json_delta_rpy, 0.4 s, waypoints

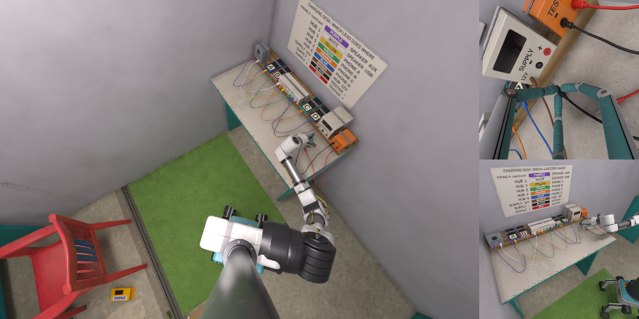R 696 -293 51, 61 -50 -62, -48 39 -79, 8, tips 0 -9 198, 10 4 200, -10 4 199. Base. Camera 29 -1 1142, 35 10 -93, 24 -97 -1

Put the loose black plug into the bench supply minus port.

{"arm": {"position": {"x": 23.4, "y": -28.0, "z": 16.2}, "rotation": {"roll": 0.6, "pitch": -0.2, "yaw": -6.2}, "grip": 0.00, "thumb": {"thumb_x": 0.0, "thumb_y": -0.4, "thumb_z": 0.2}, "index": {"index_x": -3.9, "index_y": 0.1, "index_z": -0.9}, "middle": {"middle_x": 3.9, "middle_y": 0.2, "middle_z": -0.8}}, "base": {"forward": 0.0, "left": 0.1, "turn_left": 0.0}}
